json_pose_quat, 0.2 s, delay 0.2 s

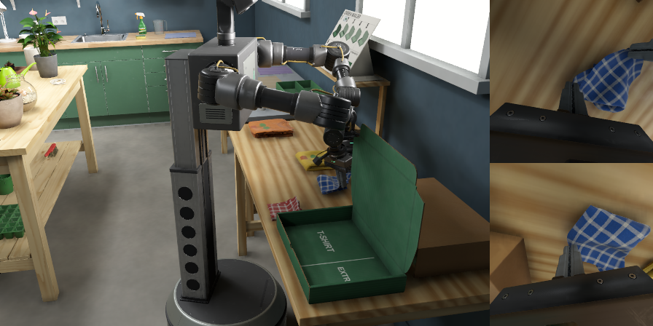R 494 -70 872, 21 9 -97, -71 70 -9, 2. L 515 66 871, 10 -25 -96, -77 -64 9, 2. Base. Camera 459 -1657 1658, -19 89 -41, 98 20 -2
{"right": {"position": [0.494, -0.070, 0.872], "rotation": [0.113, -0.389, 0.914, 0.001], "gripper": 0.002}, "left": {"position": [0.515, 0.066, 0.871], "rotation": [0.096, 0.899, -0.416, 0.099], "gripper": 0.002}, "base": [0.000, 0.000, 0.000]}

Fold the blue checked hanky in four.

{"right": {"position": [0.500, -0.069, 0.895], "rotation": [0.110, -0.444, 0.889, -0.006], "gripper": 0.000}, "left": {"position": [0.512, 0.073, 0.894], "rotation": [0.108, 0.952, -0.275, 0.087], "gripper": 0.000}}
